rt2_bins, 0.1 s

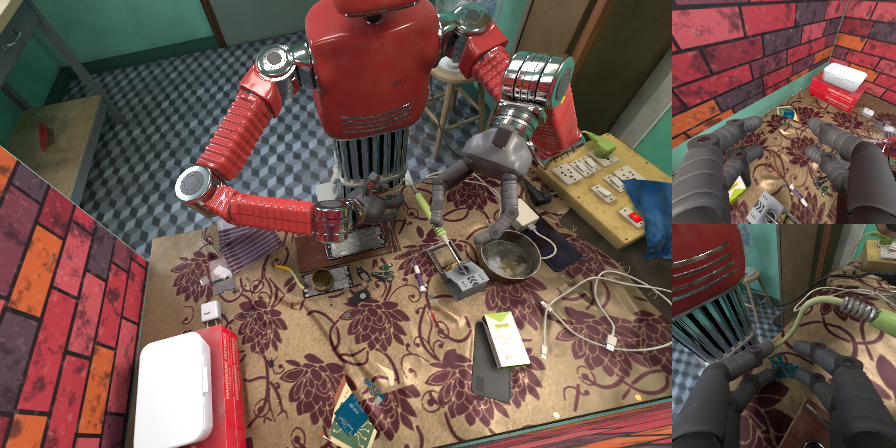R 398 -38 35, -52 65 -56, 78 62 0, 20, tips 18 -18 147, 18 18 147, -18 20 148, -18 -20 147. L 661 -5 290, 61 -61 -50, -71 -70 -1, 50, tips 18 33 147, 18 -33 147, -18 -33 147, -18 33 147. Camera 904 -186 744, -55 1 -84, 18 98 -11

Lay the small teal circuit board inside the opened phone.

0 135 120 134 128 128 125 216 128 128 128 128 128 128 128 128 128 128 129 128 128 128 128 128 128 128 154 128 128 128 128 128 128 128 128 128 128 128 128
